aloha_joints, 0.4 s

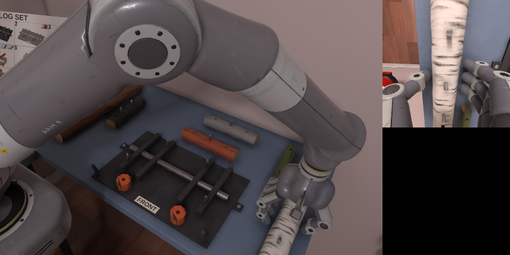R joints 62 45 18 88 -31 59 -144, 463 -460 33, 0 4 -100, 2 100 4, 67, tips 0 -46 176, 30 43 178, 0 44 178, -30 43 178. Torso joints 724. Base. Camera -12 -451 640, 67 39 -64, 53 -85 3
[1.082, 0.793, 0.316, 1.527, -0.535, 1.038, -2.519, 0.44, 0.000, -0.046, 0.176, 0.030, 0.043, 0.178, 0.000, 0.044, 0.178, -0.030, 0.043, 0.178, 0.724, 0.000, 0.000, 0.000]

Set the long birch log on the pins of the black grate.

[1.083, 0.797, 0.316, 1.529, -0.534, 1.032, -2.517, 0.25, 0.000, -0.037, 0.176, 0.030, 0.037, 0.177, 0.000, 0.036, 0.178, -0.030, 0.036, 0.178, 0.724, 0.000, 0.000, 0.000]
